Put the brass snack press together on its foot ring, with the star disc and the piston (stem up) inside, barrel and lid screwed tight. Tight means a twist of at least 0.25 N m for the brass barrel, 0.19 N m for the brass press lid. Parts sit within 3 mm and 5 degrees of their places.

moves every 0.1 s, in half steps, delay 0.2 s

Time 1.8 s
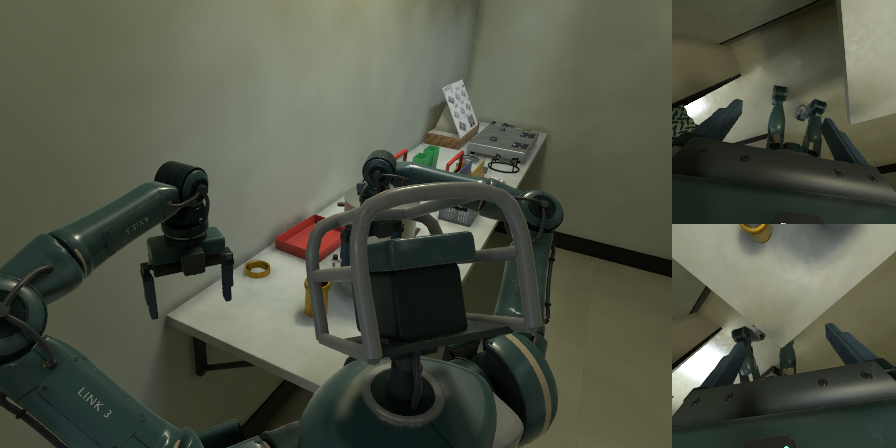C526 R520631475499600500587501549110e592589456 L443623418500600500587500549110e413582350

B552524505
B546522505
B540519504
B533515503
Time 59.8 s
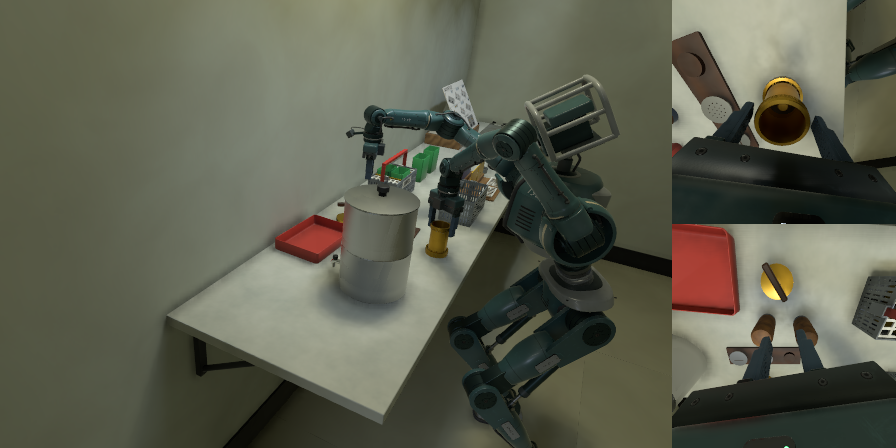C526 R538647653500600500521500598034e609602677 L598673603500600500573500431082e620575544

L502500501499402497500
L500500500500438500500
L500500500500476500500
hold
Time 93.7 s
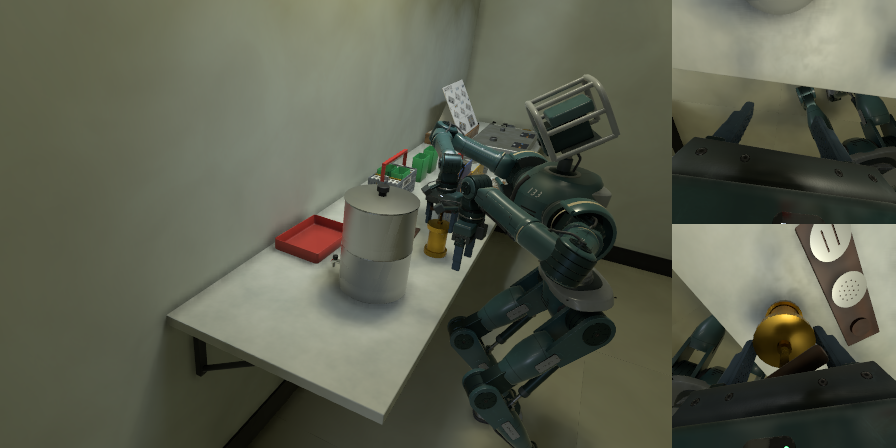C526 R595669603500600500434500575079e605611677 L596660530501600500556500583081e627618462

R504512500501620498500
R504512500501622498500
R504512500501620498500e507478494
R505512498500620500500e507476494
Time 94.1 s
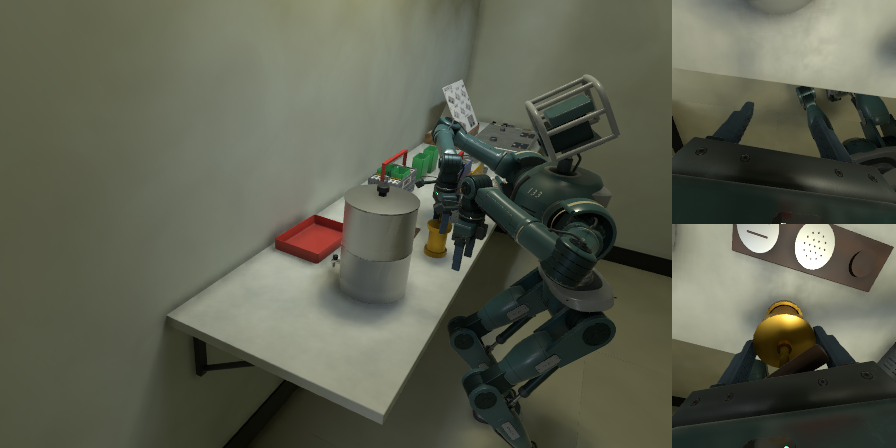C526 R595669603499600500507500600079e606607677 L596660530501600500556500583081e627618462

R503512497498620499500e507478494
R503512497498620499500e506478492
R503512497498620499500e508478493
R502512496498620499500e509478491
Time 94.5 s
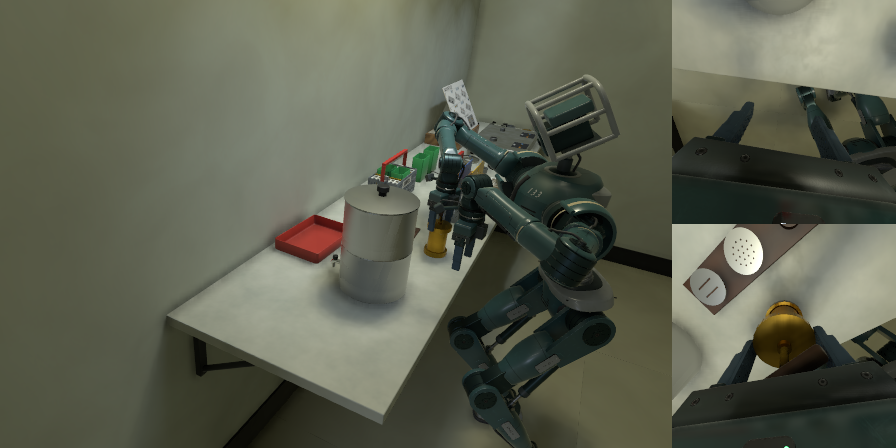C526 R595669603500600501581500558079e608602676 L596660530501600500556500583081e627618462

R502512496500620500500e508476488
R500514496500622500500e509476486
R500514496499622502500e510474487
R500514496499620502500e511472485
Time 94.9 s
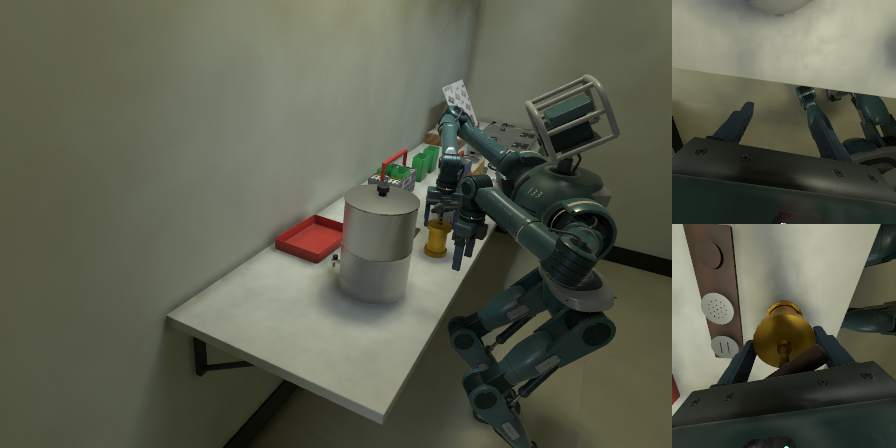C526 R596669603500600500597500475079e610596674 L596660530501600500556500583081e627618462

R499514497499620502500e511470481
R499514497500620500500e512468479
R498514499500622500500e514468475
R498514499500622500500e514468474
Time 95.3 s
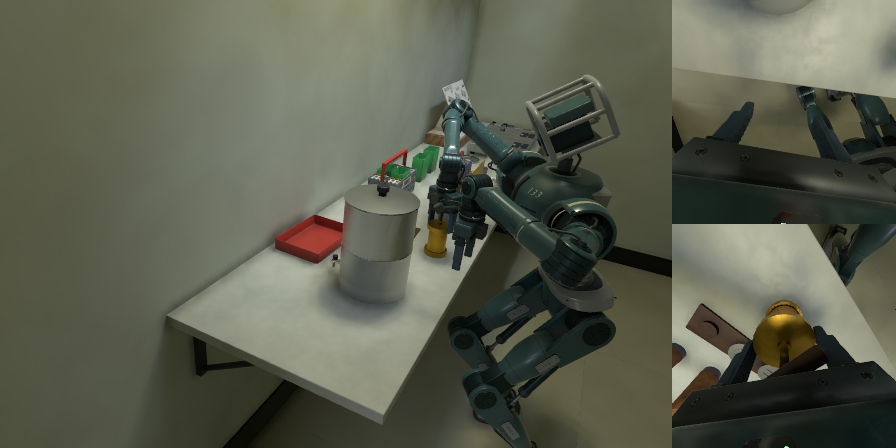C526 R596669603500600500543500410079e613590672 L596660530501600500556500583081e627618462

R498514499502620501500e516468470
R497514501502620501500e518466466
R497514501500620500500e521464464
R499514502501622498500
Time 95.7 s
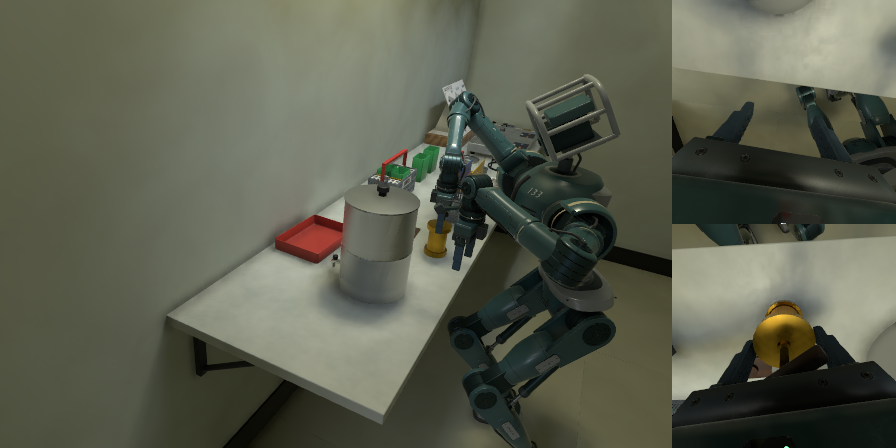C526 R596669603500600499459499409079e617582667 L596660530501600500556500583081e627618462

R498514504501614498500
R500514504502572501500
R500514504503528499500
hold
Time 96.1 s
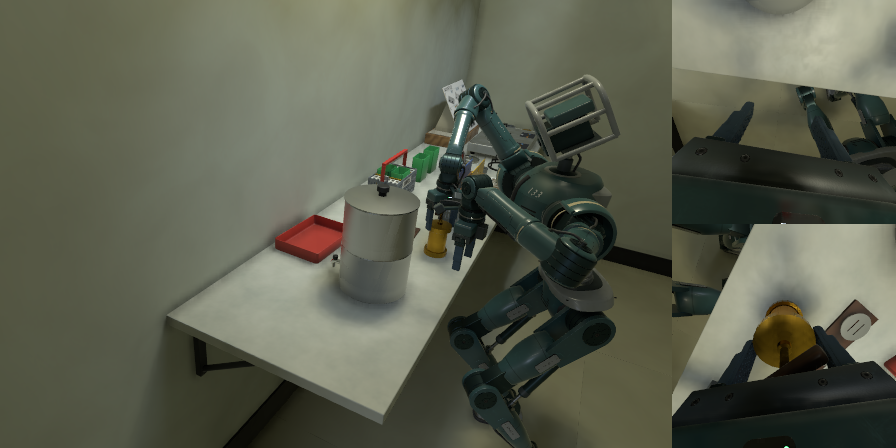C526 R595669602499600499402499478079e623574659 L596660530501600500556500583081e627618462

hold
R500508504501500498514
R500504504501490498500
R500500500500456500500
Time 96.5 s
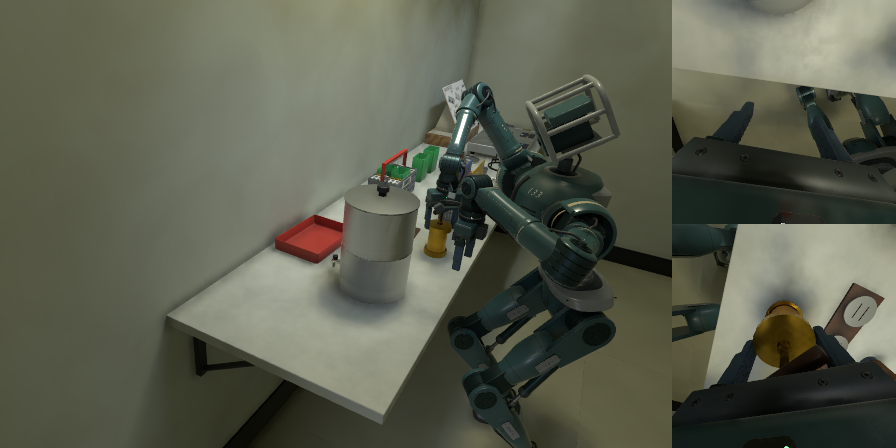C526 R595669602499600500401499483079e623574659 L596660530501600500556500583081e627618462

R501500498500420500500
R501504498500402500500
R498504499500398500500
R500504500500398500500
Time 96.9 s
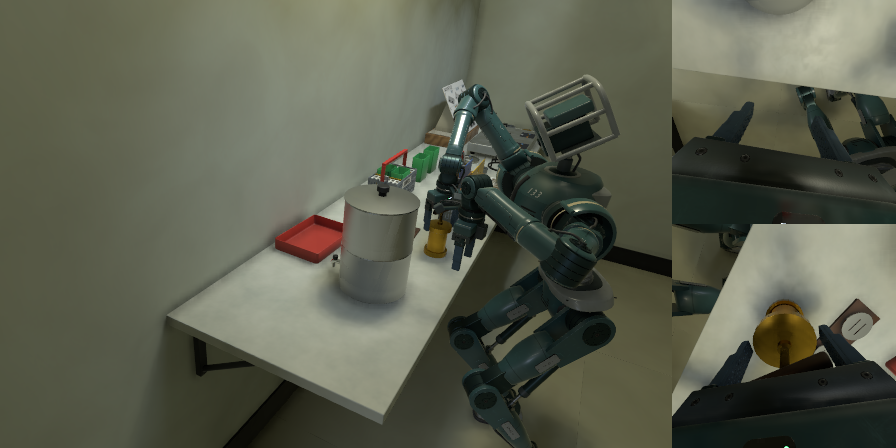C526 R596670603500600500416500446093e620579663 L596660530501600500556500583081e627618462

R500504500498398499500
R500506500498398499500
R498506499500400500500e483528514
R499504497500400500500
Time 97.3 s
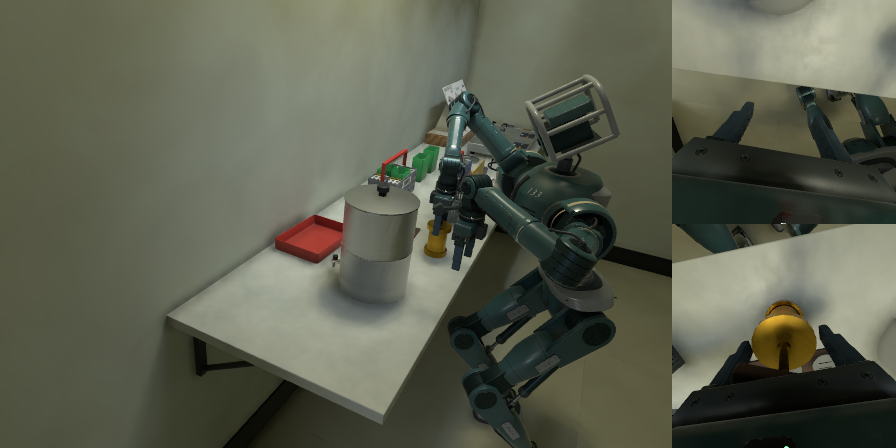C526 R596671603500600500475500403093e615586669 L596660530501600500556500583081e627618462

R499504497500398500500
R500506500500398500500
R500504500500404500500e489524510
R500502500498440499500
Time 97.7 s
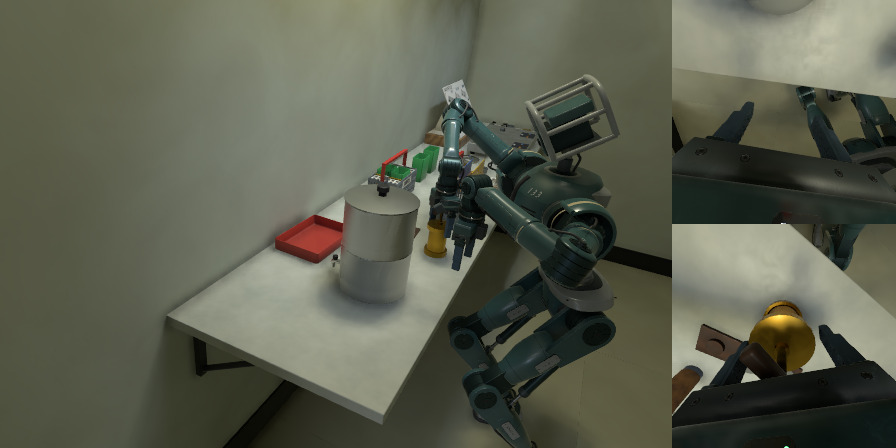C526 R595672602500600500539500408093e612591671 L596660530501600500556500583081e627618462

R500500500500478500500
hold
R500500500500500500500
R500502500
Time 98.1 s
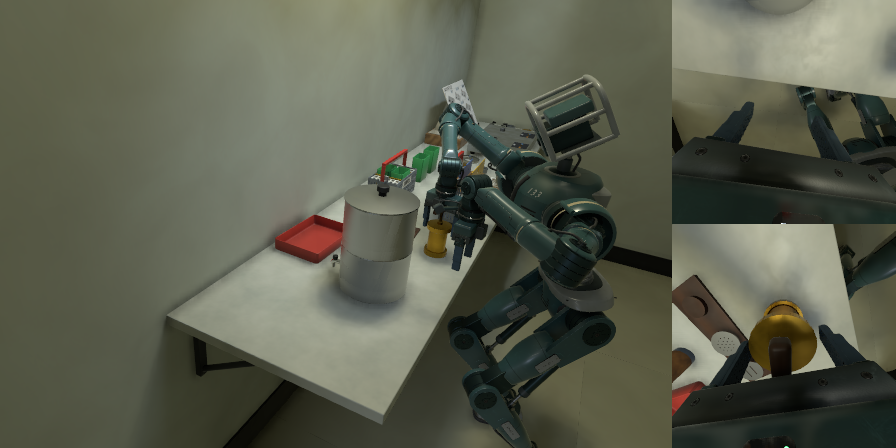C526 R595672602500600500576500435093e610594672 L596660530501600500556500583081e627618462

R500502500500500500474
hold
hold
hold
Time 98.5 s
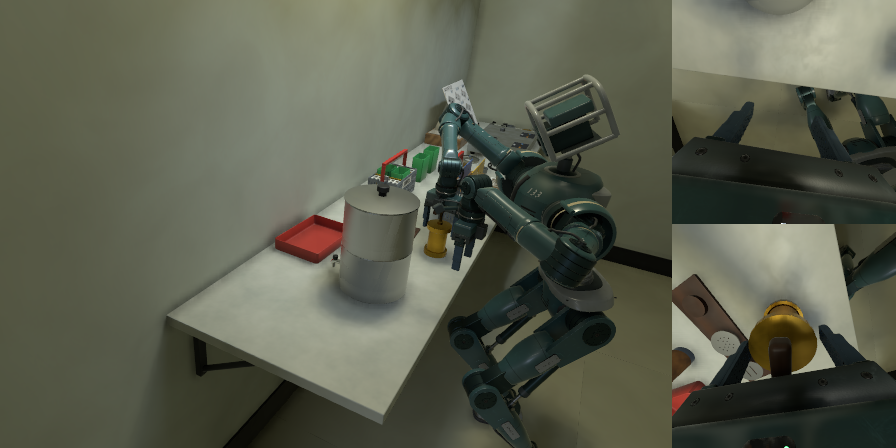C526 R595672602500600500576500435093e610594672 L596660530501600500556500583081e627618462

hold
hold
hold
R501502498
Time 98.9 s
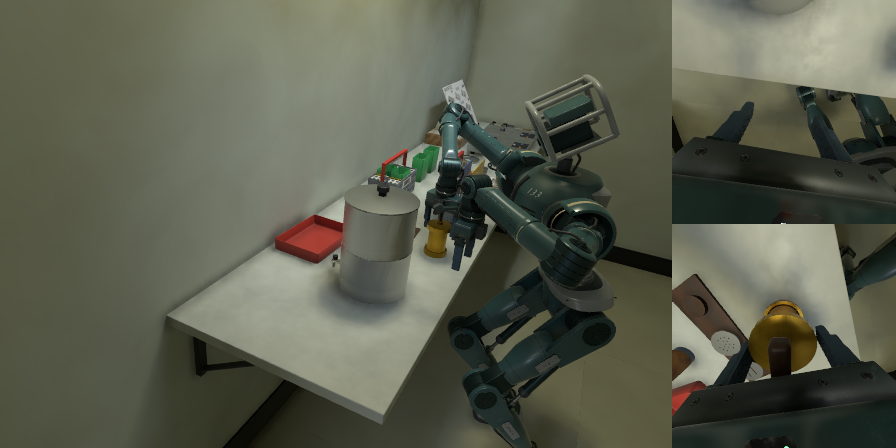C526 R595672603500600500576500435079e610594672 L596660530501600500556500583081e627618462

R501508498
R501514498
R501520498
R503526499
R503530499
R503532499
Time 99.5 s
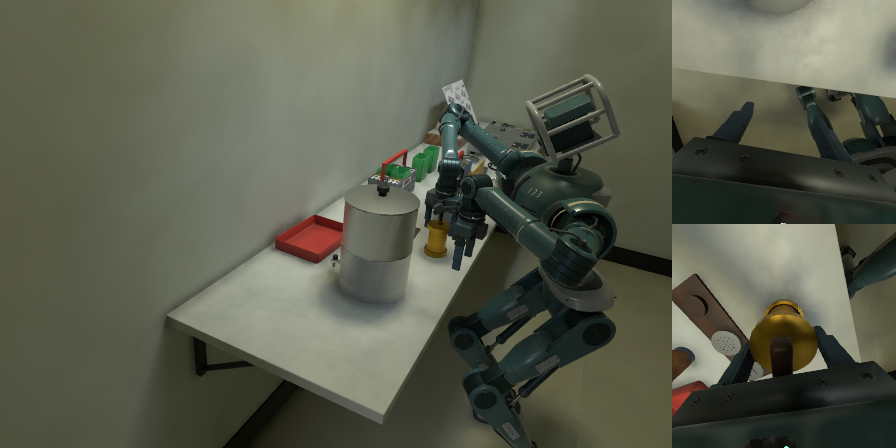C526 R595673603499600500576500435078e610595672 L596660530501600500556500583081e627618462

hold
R504532502
R505532504499506497500
R505534504501538498500
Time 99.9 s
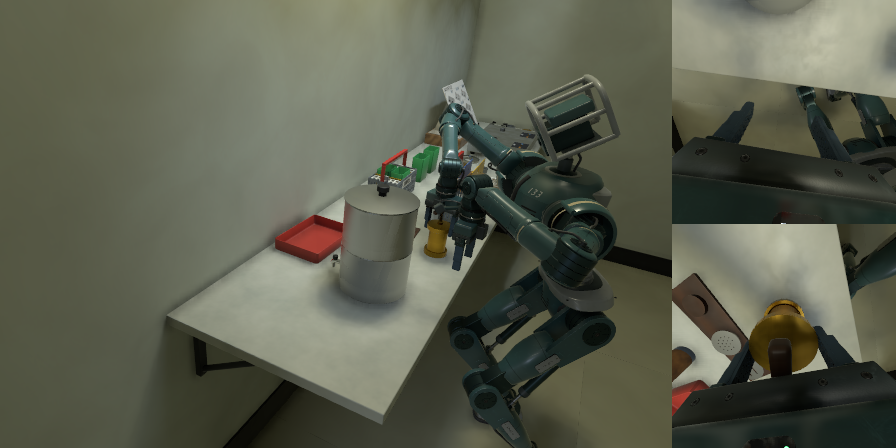C526 R595673602499600500576501435078e610595672 L596660530501600500556500583081e627618462

R505534504501574498500
R505534504502592496500
R505534504502594496500
R505534504502594496500
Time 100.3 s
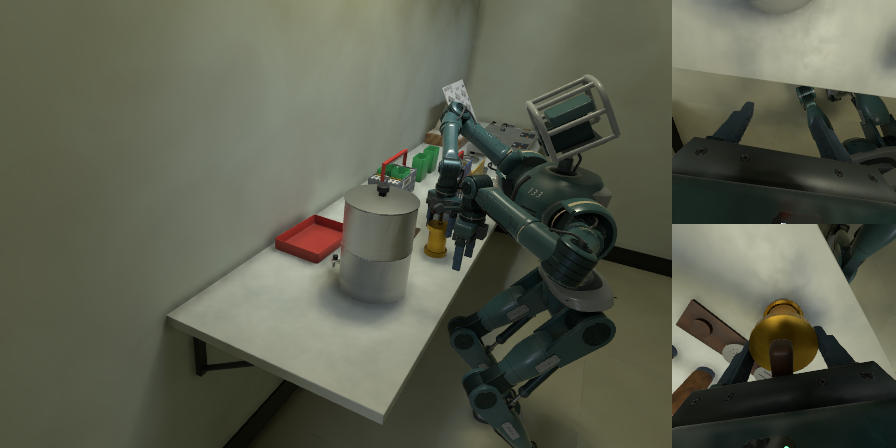C526 R595673603498600499541499409078e611593672 L596660530501600500556500583081e627618462

R505534503502596496500
R505534503502592496500
R505534503502572496500
R505534503502552496500
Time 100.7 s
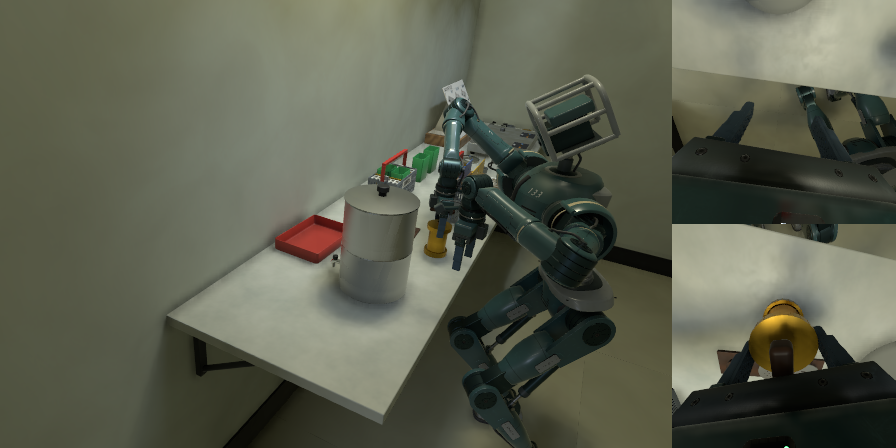C526 R595673603498600499482499402078e613589670 L596660530501600500556500583081e627618462

R505536503502540496500
R506534501502532496500
R504534500502522496500
R504534500502514496500
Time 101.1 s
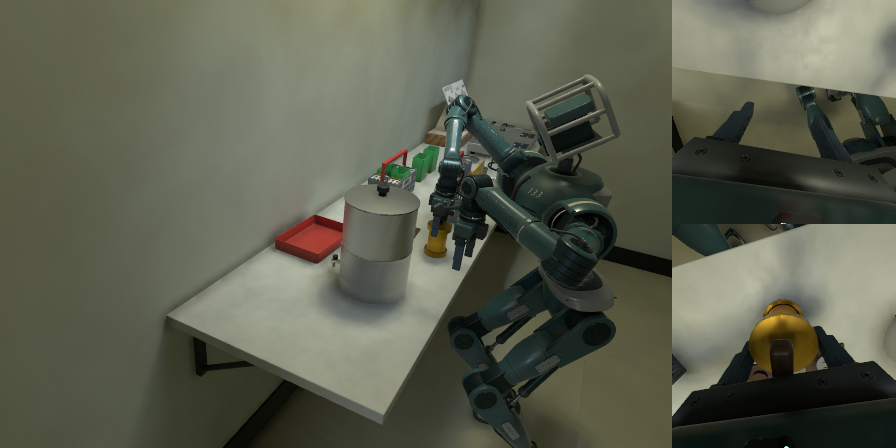C526 R595673603498600500449499414078e614586668 L596660530500600500556500583081e627618462

R504534500502510496500
R504534500502510496500
R504534500502510496500
R504534500502508496500
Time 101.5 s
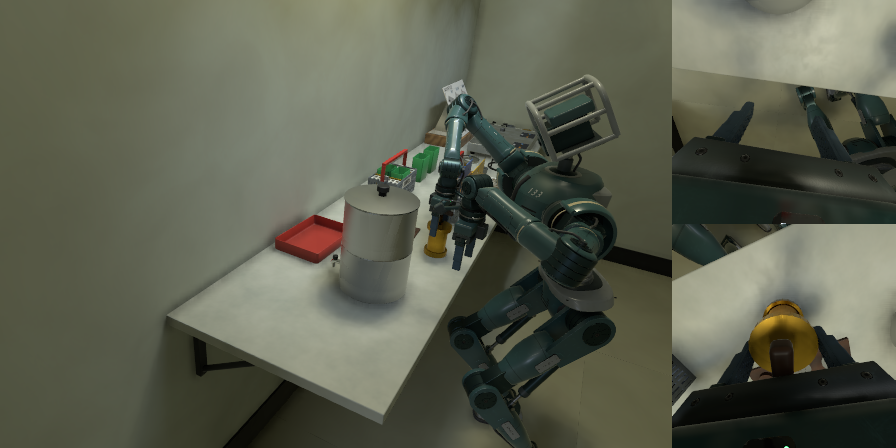C526 R595673603498600500441499419078e615586668 L596660530500600500556500583081e627618462

R504534500502508496500
R504534500502510496500
R504534500502510496500
R504534500502508496500
